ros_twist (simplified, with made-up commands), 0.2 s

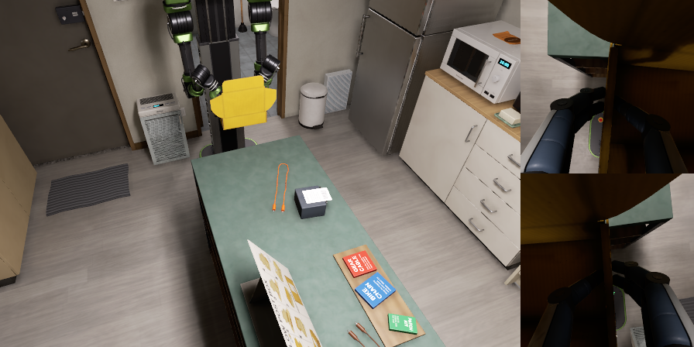R 475 -117 992, 34 -1 -94, 0 -100 1, 4, tips 0 -9 145, 12 13 146, -12 12 147. L 477 113 991, 34 0 -94, -2 -100 0, 4, tips 0 12 145, 12 -9 147, -12 -9 146. Base. Camera 2047 -347 2064, -70 19 -69, 28 96 -2

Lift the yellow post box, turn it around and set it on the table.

right_twist: {linear: {x: 0.000, y: 0.000, z: 0.000}, angular: {x: 0.00, y: 0.00, z: 0.00}}
right_gripper: {position: 0.000}
right_thumb: {thumb_x: 0.000, thumb_y: 0.000, thumb_z: 0.000}
right_index: {index_x: 0.000, index_y: 0.000, index_z: 0.000}
right_middle: {middle_x: 0.000, middle_y: 0.000, middle_z: 0.000}
left_twist: {linear: {x: 0.000, y: 0.000, z: 0.000}, angular: {x: 0.00, y: 0.00, z: 0.00}}
left_gripper: {position: 0.000}
left_thumb: {thumb_x: 0.000, thumb_y: 0.000, thumb_z: 0.000}
left_index: {index_x: 0.000, index_y: 0.000, index_z: 0.000}
left_middle: {middle_x: 0.000, middle_y: 0.000, middle_z: 0.000}
cmd_vel: {linear: {x: 0.000, y: 0.115}, angular: {z: -0.14}}
